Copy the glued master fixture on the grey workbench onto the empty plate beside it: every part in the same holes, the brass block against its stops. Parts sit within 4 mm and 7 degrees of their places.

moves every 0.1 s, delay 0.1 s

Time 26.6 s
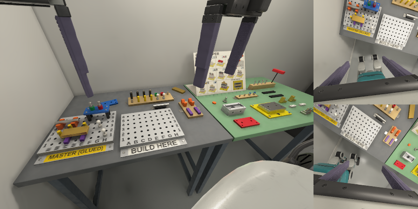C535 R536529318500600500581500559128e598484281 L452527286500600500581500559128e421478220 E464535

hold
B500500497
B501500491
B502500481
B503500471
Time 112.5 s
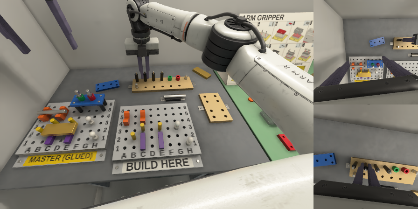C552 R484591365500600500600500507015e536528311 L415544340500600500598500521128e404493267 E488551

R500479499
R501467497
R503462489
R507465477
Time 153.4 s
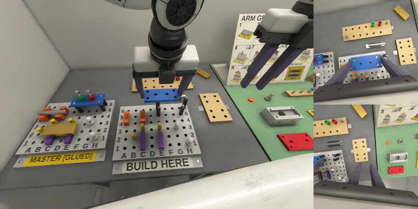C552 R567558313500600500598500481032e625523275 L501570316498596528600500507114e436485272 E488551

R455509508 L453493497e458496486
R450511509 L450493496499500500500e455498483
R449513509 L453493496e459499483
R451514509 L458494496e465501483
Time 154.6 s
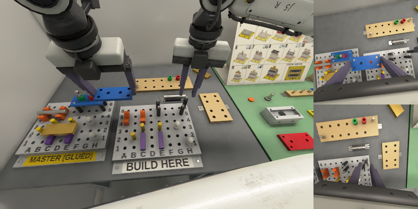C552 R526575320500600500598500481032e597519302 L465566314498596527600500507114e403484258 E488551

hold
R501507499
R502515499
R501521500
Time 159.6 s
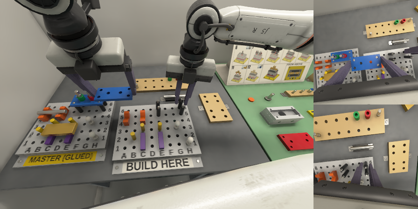C552 R522584320500600500598500481023e595523304 L465566314498596527600500507114e403484258 E488551

R520463497 L501499500
R532467494e524488482 L506500500
R540472493e530492477 L513501500
R545478493e532500475 L525502502
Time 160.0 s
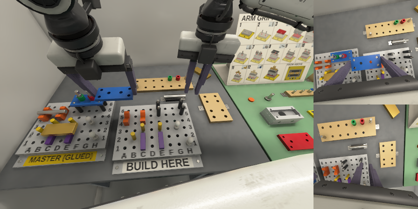C552 R531569319500600500598500481023e602517299 L466566314498596527600500507114e404484259 E488551

R547482492e531503473 L536503503
R547485492 L545505504
R546488493 L550507504e544499518
R542491493 L552508504e547500516
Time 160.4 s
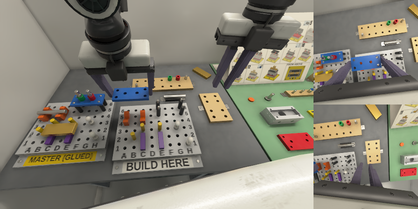C552 R551560316500600500598500481023e616518287 L481568315497596527600501507114e417483266 E488551

R537494494 L550509503e545504514
R530497495 L544510503e540508512
R523499496 L537512503e534509510
R515501498 L528513502
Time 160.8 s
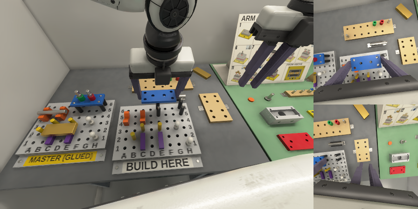C552 R567557313500600500598500481023e624522276 L502572316497596527600501507114e437485272 E488551

R508502499 L518514502
R503502499 L509512501
L503509500
R500500500
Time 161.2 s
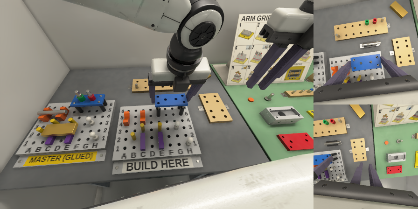C552 R572558312500600500598500481023e626524273 L511578317498596527600500507114e446489275 E488551

hold
hold
hold
L499501500
L499503500
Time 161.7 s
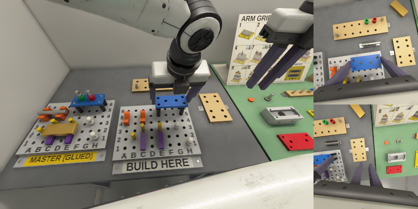C552 R572558312500600500598500481023e626524273 L511579317498596527600500507114e446489275 E488551

L500505500
L500505500
L500504500
L500504500
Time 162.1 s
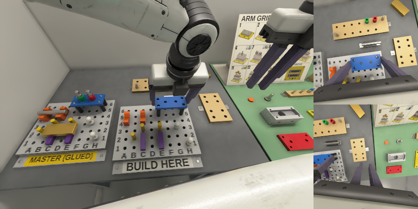C552 R572558312500600500598500481023e626524273 L511581317498596527600500507114e446490276 E488551

L500504499
L500504499
hold
hold
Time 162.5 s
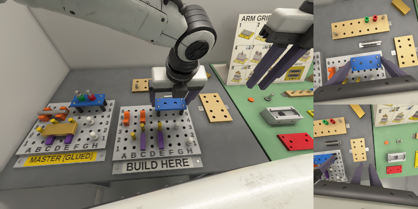C552 R572558312500600500598500481023e626524273 L511583317498596527600500507114e446491276 E488551

hold
L500501500500500500510
L500501500500500500508
hold
hold
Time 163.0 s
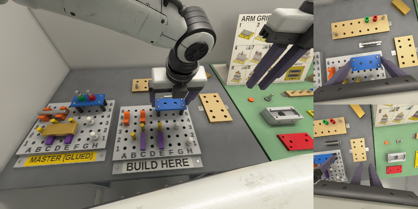C552 R572558312500600500598500481023e626524273 L511583317498596528600500507122e446491276 E488551

hold
hold
hold
hold
L500493500
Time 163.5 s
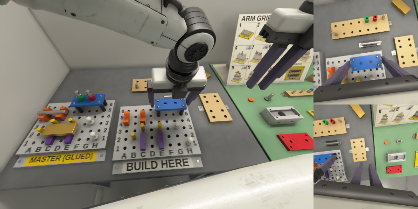C552 R572558312500600500598500481023e626524273 L511583317498596528600500507122e446491276 E488551

L499486500
L492477502499500500500e491491494
R499500501500500500510 L483471504497500500500e483490493
R496501504 L471469507496500500500
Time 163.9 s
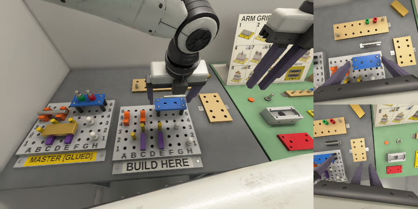C552 R572558312500600500598500481023e626524273 L510577317498596527600500507122e444488275 E488551

R491504509500501500500 L460472509496500500500
R482507517500503500500 L454475511496500500500
R474510525500504500500 L452478511496500500500e464499492
R468513531500505500500 L451481512496500500500e466500490
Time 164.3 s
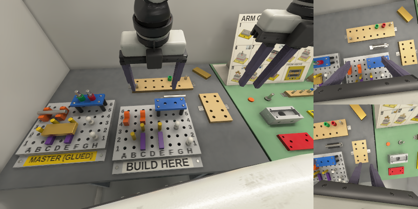C552 R567559316500600500598500479033e624523278 L494565321499598522600500507122e429486272 E488551

R465514535501506500500 L451482512496500500500e469502491
R463515536501507500500 L450483512496500500500e472503492
R463515537501508501500 L450484512497499501500
R463516537501509501500 L450485512497499501500
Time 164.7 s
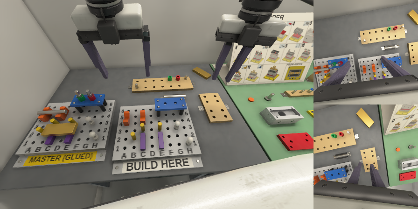C552 R552565331501600499596499471033e612520292 L472556326500599516600499506122e414487268 E488551

R463516536501509500500 L450485512496500500500
R463517536501510500500e461498524 L449486512496500500500
R463518536501510501500 L450487512497500501500
R465517536502511501500 L450488512497500501500e491504497
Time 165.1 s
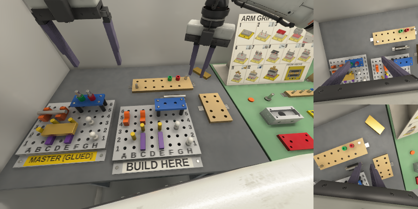C552 R536573347501600499590499457033e595520304 L450550332500599510600499507122e404490265 E488551

R466518535502511500500 L451489512496500500500e495503500
R469519531501511500500 L454491511496499500500e499505503
R473519527501510500500 L460493510497499501500e501506505
R481518520502509501500 L468495508497500501500e504505506
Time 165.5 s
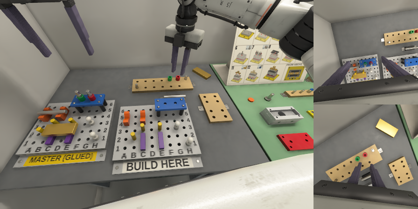C552 R521581361501600499582499443033e576522312 L428545337501600505600499507122e402493265 E488551

R488517512502507501500 L476496506
R495513506501504500500 L484499504498500501500
R499509503 L490501502
R500505501
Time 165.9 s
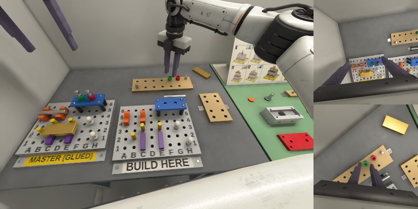C552 R515588367501600500576499435033e567525314 L417543339501600501600499507122e403495268 E488551

L499500500
hold
hold
R500503500
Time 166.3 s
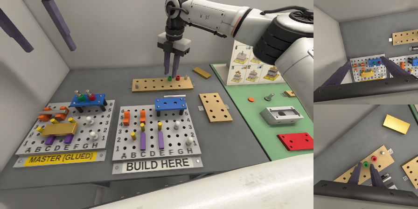C552 R515589367501600500576500435033e567526314 L416543340500600500600500507122e403495268 E488551

R500508500
R501512500
R501514500
R500512500
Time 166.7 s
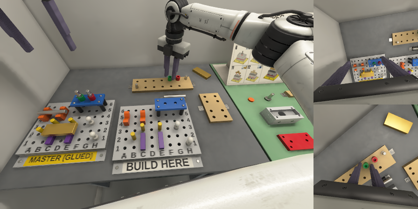C552 R515593367500600500576500435033e568527314 L416543340500600500600500507122e403495268 E488551

R500507500
R500503500
hold
hold
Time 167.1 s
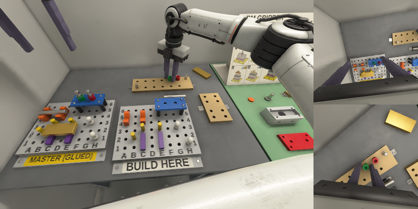C552 R515596367500600500576500435033e568529314 L416543340500600500600500507122e403495268 E488551

R500500500500500500467
hold
hold
hold
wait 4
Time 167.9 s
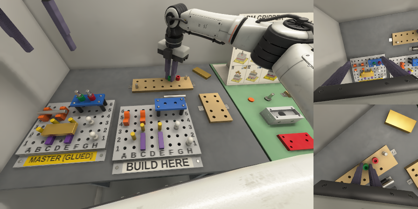C552 R515596367500600500576500435021e568529314 L416543340500600500600500507122e403495268 E488551

R500497500
R500492500
R499483497
R499473493
R497469483
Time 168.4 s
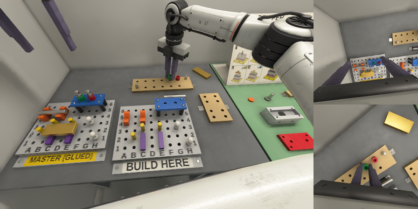C552 R515592367500600500576500435021e568527314 L416543340500600500600500507122e403495268 E488551

R495470470
R493474460
R492478455
R492483453
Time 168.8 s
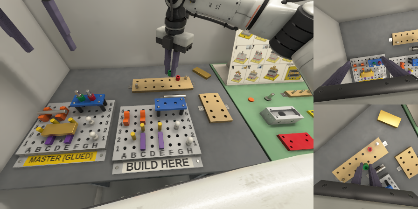C552 R513579355500600501576500435021e574521312 L416543340500600500600500507122e403495268 E488551

R492488451
R491491451
R492495453
R493498457e505493497
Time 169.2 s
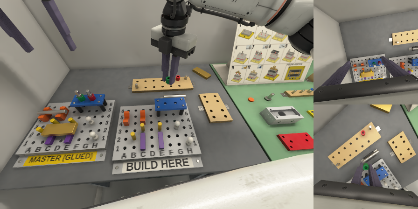C552 R510573334501600501576501435021e580518310 L416543340500600500600500507122e403495268 E488551

R494501464
R495505472
R496510481
R498511490
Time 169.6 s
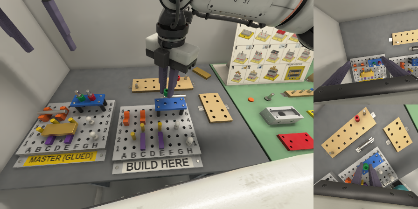C552 R507574318501600501576500435021e581516309 L416544340500600500600500507122e403495268 E488551

R499509496
R499506499
hold
hold
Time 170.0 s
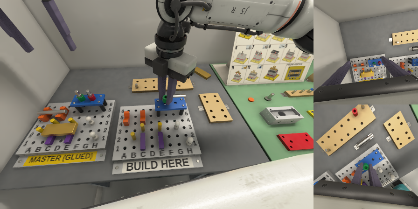C552 R506578316501600500576500435021e581518309 L416544340500600500600500507122e403495268 E488551

hold
R500501500
R500503500
R500505500
R500505500
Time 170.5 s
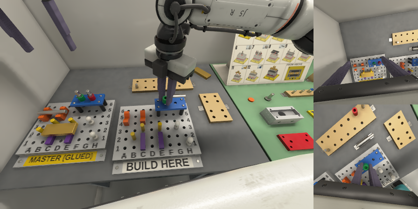C552 R506579316501600500576500435021e580518310 L416544340500600500600500507122e403495268 E488551

R500505500
R500505500
R500504500
hold
